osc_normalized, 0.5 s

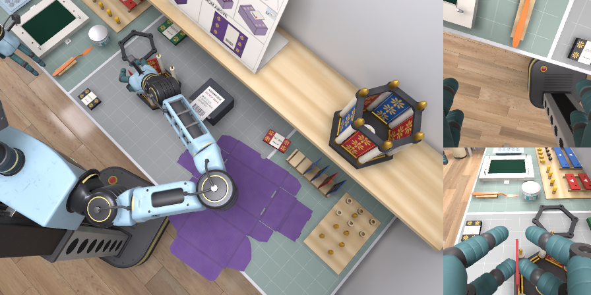R 445 -35 219, 23 79 -57, 96 -29 0, 16, tips 19 -16 131, 19 16 131, -19 8 128, -19 -8 128. L 326 322 190, 0 0 -100, 0 -100 0, 112, tips 19 66 131, 19 -66 131, -19 -66 131, -19 66 131. Base. Camera 121 -524 1154, 25 13 -96, 47 -88 0

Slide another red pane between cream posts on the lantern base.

[0.019, -0.007, -0.299, 0.000, 0.000, 0.000, 0.71, 0.000, 0.000, 0.000, 0.000, 0.000, 0.000, 0.000, 0.000, 0.000, 0.000, 0.000, 0.000, 0.000, 0.000, 0.000, 0.000, 0.000, 0.000, -1.00, 0.000, 0.000, 0.000, 0.000, 0.000, 0.000, 0.000, 0.000, 0.000, 0.000, 0.000, 0.000, 0.000, 0.000, 0.000]
